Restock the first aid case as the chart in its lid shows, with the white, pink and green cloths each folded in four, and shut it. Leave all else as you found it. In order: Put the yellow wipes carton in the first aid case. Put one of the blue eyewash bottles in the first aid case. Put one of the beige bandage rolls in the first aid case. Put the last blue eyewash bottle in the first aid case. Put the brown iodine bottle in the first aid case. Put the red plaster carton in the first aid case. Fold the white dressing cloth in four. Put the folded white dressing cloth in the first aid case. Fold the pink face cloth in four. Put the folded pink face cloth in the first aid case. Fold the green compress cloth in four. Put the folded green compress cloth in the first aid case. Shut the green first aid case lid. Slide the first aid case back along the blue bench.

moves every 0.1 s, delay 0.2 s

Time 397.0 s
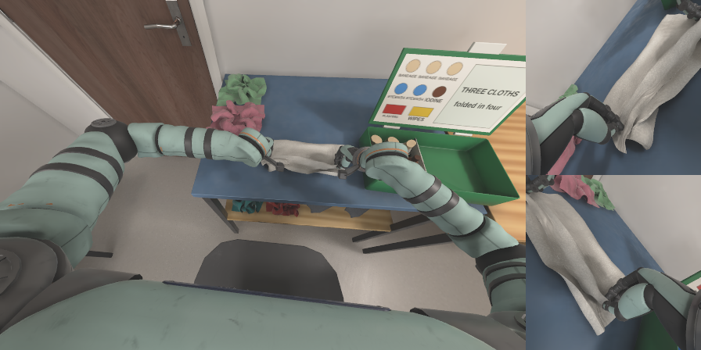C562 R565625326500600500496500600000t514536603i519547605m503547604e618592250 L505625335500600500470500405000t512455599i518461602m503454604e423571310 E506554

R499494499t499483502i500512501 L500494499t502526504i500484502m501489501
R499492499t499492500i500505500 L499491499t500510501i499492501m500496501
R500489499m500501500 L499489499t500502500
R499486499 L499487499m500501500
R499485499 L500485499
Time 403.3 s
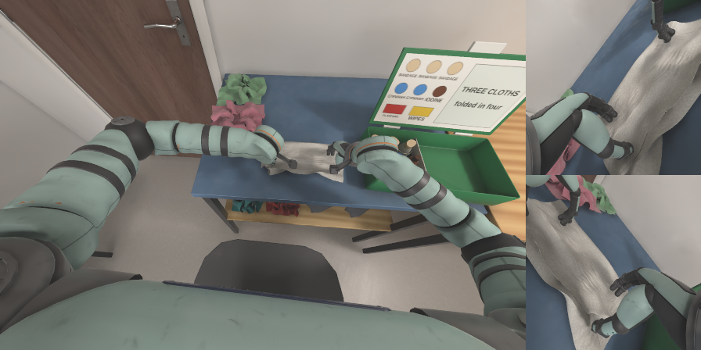C562 R560623329501600500495500600053t513507604i518573605m503571605e615593255 L513625337500600500471500404053t513493604i517428606m503428605e432571312 E506554

R505495500t500501500i500499500m500500501 L500496499t500500499i500501500m500498500
R505497500t500508499i500494499m500497499 L500493499t500491500i500507501m500505501
R504498500t500501500i500498500m500499500 L499489499t501482499i500512501m500509500
R503498500t500507499i500495499m500496499 L499486499t500501500i500502500m500503500
R502499500t500499500i500501500m500500501 L499485499t500506500
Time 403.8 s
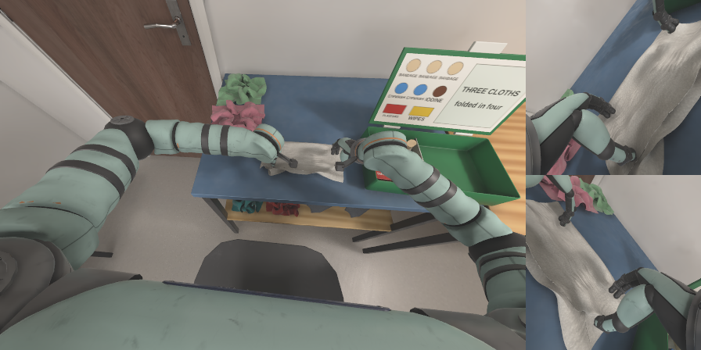C562 R562620329501600500495500600041t513513604i518566605m504566605e617591255 L513624337500600500471500404062t513496604i517423605m503421605e432571312 E506554

R502499499 L499486500
R501499499m500501500 L499491499
hold
L499498499
hold
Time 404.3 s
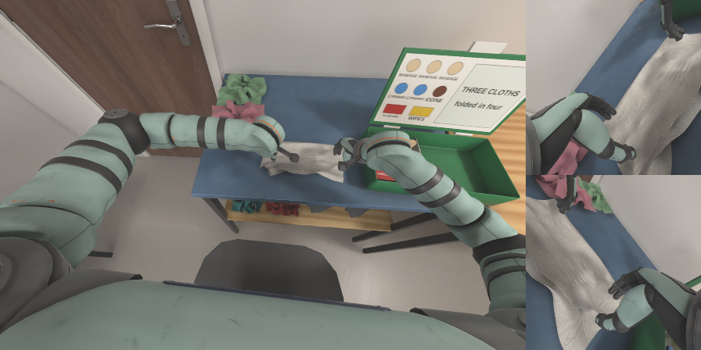C562 R564620329501600500495500600037t513515604i518565605m504565606e617590254 L513618337500600500471500404059t513496604i517425605m503424605e431568313 E506554

hold
L500498497502500499500
L501498495504500499500
R499499498 L501499493505500498500
R499500498501500501500 L501500491507500498500
R500501499 L500500490508500497500
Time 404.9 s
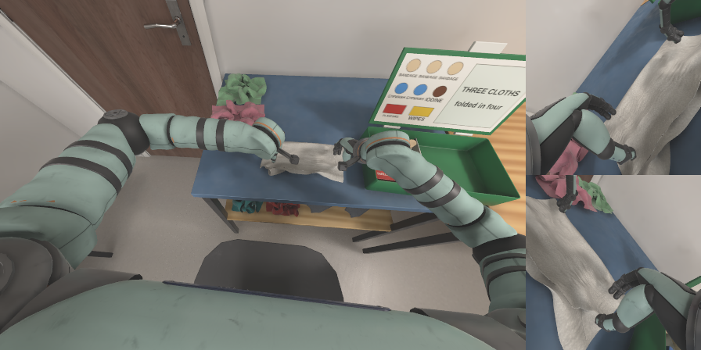C562 R564620329501600500495500600038t513514604i518565605m504565605e617590254 L513618337501600503471503404059t513496604i517425605m503424605e431568312 E506554

R500501499 L500500490509500497500
R499502499 L500500491509500497500
R499503499501500500500 L499501492509500497500
R499504499 L499505493506500498500e499506497
R499506499 L499507495
